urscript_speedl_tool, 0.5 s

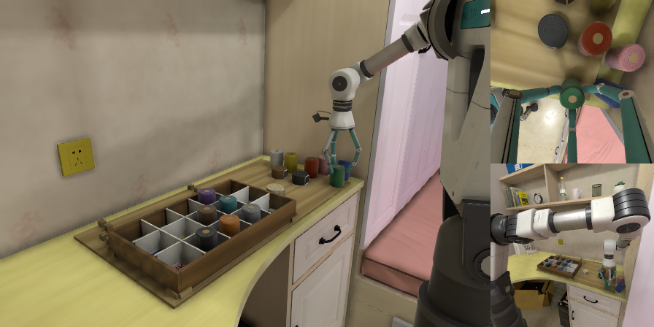R 316 423 1138, 3 100 4, 83 -5 56, 45, tips 0 -30 199, 25 15 199, -24 14 199. Base. Camera 494, 0 34 94, 100 0 0

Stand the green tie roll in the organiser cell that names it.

speedl(in_tool([0.000, 0.002, -0.055, 0.00, 0.00, 0.00]), a=5)
rq_move(205)
set_thumb([0.000, 0.006, -0.002])
set_index([-0.008, -0.005, -0.002])
set_middle([0.008, -0.005, -0.002])
set_base([0.000, 0.000, 0.000])
